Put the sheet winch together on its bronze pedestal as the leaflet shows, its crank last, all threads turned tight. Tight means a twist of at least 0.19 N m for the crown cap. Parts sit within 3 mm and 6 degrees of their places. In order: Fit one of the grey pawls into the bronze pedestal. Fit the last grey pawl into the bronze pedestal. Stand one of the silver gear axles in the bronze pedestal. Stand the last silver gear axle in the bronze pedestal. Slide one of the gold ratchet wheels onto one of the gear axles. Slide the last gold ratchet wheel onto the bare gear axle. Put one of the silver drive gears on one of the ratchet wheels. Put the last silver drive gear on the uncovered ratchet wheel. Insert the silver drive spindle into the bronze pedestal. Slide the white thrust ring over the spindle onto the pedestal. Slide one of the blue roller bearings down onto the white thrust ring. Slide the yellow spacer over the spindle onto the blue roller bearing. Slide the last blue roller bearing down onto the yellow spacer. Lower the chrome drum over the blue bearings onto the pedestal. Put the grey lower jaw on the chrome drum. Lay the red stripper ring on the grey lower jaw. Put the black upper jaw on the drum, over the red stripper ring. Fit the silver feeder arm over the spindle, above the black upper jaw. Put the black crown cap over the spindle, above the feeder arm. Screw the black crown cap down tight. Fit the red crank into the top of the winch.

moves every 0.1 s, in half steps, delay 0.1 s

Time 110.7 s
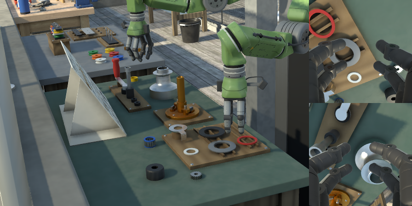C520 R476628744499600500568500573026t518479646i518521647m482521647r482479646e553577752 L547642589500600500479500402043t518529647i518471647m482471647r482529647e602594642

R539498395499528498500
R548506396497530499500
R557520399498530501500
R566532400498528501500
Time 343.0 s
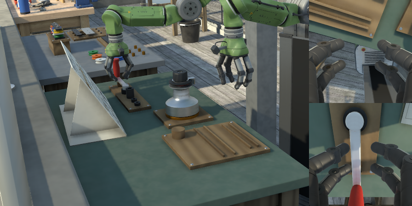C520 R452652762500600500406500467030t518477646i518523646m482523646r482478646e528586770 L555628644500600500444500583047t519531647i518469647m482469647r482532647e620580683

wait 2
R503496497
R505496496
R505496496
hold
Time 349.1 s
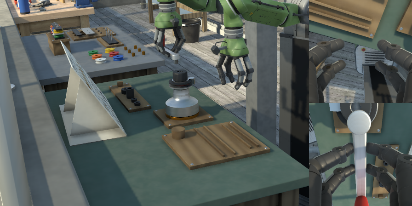C520 R507614694500600500406500466011t519486645i518513645m482513645r482486645e557580746 L555628644500600500444500583047t519531647i518469646m482469647r482532647e620580683

R513516487
R503510497
R501504502
hold
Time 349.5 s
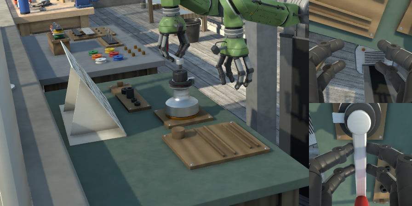C520 R508617692500600500406500466011t519486645i518513645m482513645r482486645e557582746 L555628644500600500444500583047t519531647i518469647m482469647r482532647e620580683

hold
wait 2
R501498504
R501500504
hold
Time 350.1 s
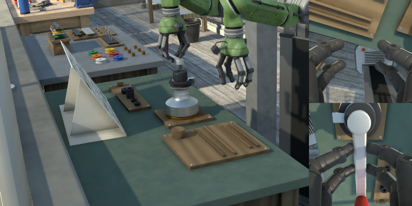C520 R508617693500600500406500466011t519486645i518513645m482513645r482486645e557582746 L555628644500600500444500583047t519531647i518469647m482469647r482532647e620580683

hold
hold
R503502503503504501500
R502504506
R502506506503504501500
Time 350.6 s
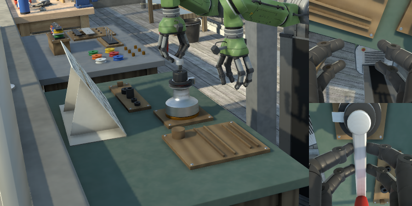C520 R508618693500600501406500467011t519486645i518513645m482513645r482486645e558583746 L555628644500600500444500583047t519531647i518469646m482469647r482532647e620580683

R503508503e499500498
R503512501e500502500
R503516501e500504500
R503518501e501506502 L503500501
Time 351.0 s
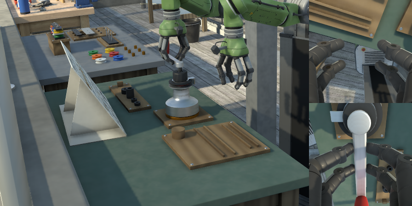C520 R508621693499600501405500468011t519486645i518513645m482513645r482486645e558584746 L555628644500600500444500583047t519531647i518469647m482469647r482532647e620580683

R503516501e501504502
R503510501
hold
R501498502
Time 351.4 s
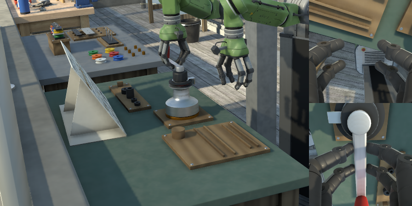C520 R508624693499600501405500468011t519486645i518513645m482513645r482486645e559584747 L555628644500600500444500583047t519531647i518469647m482469647r482532647e620580683

hold
hold
R501500504497500499500
R501502504492500496500
R502502506491500497500
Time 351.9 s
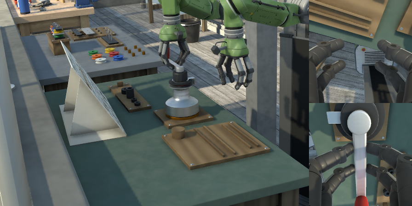C520 R508624693501600499405500468011t519486645i518513645m482513645r482486645e558585748 L555628644500600500444500583047t519531647i518469647m482469647r482532647e620580683

R502502506491500497500t500520489i500471484m500469482r500530483
Rt500507497i500489496m500488496r500511496
R501500504t500499500i500500501m500501500r500499500
Rt500499500i500501500
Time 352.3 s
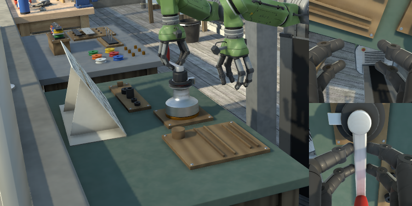C520 R508625694502600494405500468014t519485645i518515645m482514646r482484646e559587749 L555628644500600500444500583047t519531647i518469647m482469647r482532647e620580683

Rt500498500i500501500m500501500r500499500
Rt500498500i500501499m500501499r500499499
Rt500494501i500505500m500507500r500494500
Rt500493501i500509500m500509500r500492500
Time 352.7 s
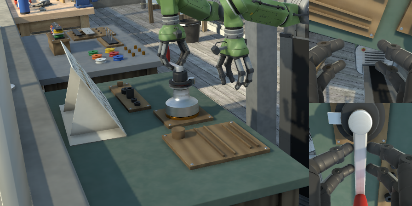C520 R508625694502600495405500468020t519481645i518517645m482517646r482482646e559587749 L555628644500600500444500583047t519531647i518469647m482469647r482532647e620580683

Ri500507501r500493501
Rr500497501
hold
Rt500499500
Ri500501500
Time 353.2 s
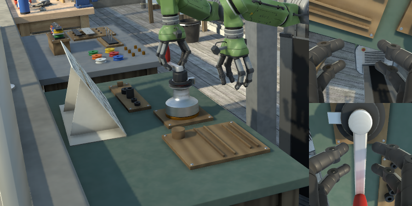C520 R508625694502600495405500468034t519475646i518525646m482525646r482475647e559587749 L555628644500600500444500583047t519531647i518469647m482469647r482532647e620580683

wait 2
R501492502
R501484502t500496501i500503501m500504501r500496500
R503468501t500491501i500509501m500509501r500491500
R504456501502500499500t500487500i500513500m500513500r500487500
R502450499505500503500
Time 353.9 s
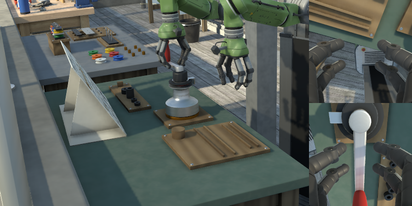C520 R508620694502600495405500468045t519469647i518530647m482530647r482470647e558583748 L555628644500600500444500583047t519531647i518469647m482469647r482532647e620580683

R502452499508500504500
R503462501507500502500t500499500i500502500m500502500
R503476501505500503500
R503488501503500501500
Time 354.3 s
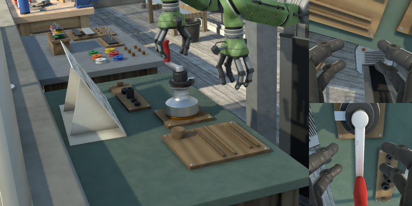C520 R508612694500600499405500469060t519462647i518538647m482538646r482462647e558576747 L555628644500600500444500583047t519531647i518469646m482469647r482532647e620580683

Re500476500
Re500480500
Re500482500
Re502480499
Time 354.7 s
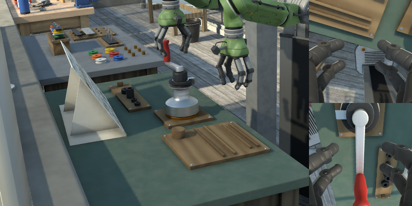C520 R508611694500600500405500468060t519462647i518538647m482538647r482462647e558576747 L555628644500600500444500583047t519531647i518469647m482469647r482532647e620580683

Re500484500
hold
hold
R501504502t500503500i500497500m500497500r500503500
R501510502497500499500t500508500i500492500m500492500r500509500
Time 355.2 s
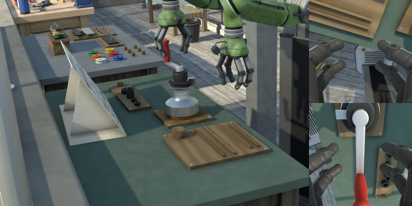C520 R508611694500600500405500468059t519463647i518538647m482538647r482462647e558576747 L555628644500600500444500583047t519531647i518469647m482469647r482532647e620580683

R501520502497500497500t500512500i500488500m500488500r500512500
R501528502494502496500t500512500i500488500m500488500r500512500
R501534502494502494500t500501500i500498500m500498500r500502500
R501536502492502494500t500509497i500486496m500487496r500514496
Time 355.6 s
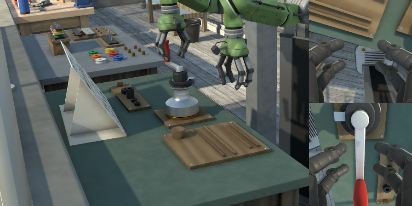C520 R508617694503600497405502469036t519475647i518526647m482526647r482474647e557581748 L555628644500600500444500583047t519531647i518469646m482469647r482532647e620580683

R501534502492500496500t500503500i500497500m500498500r500503500
R501530502494500496500t500504501i500496501m500496501r500503501
R501524502494500496500t500508498i500488497m500488497r500512497
R501516502t500501500i500499500m500499500r500500501
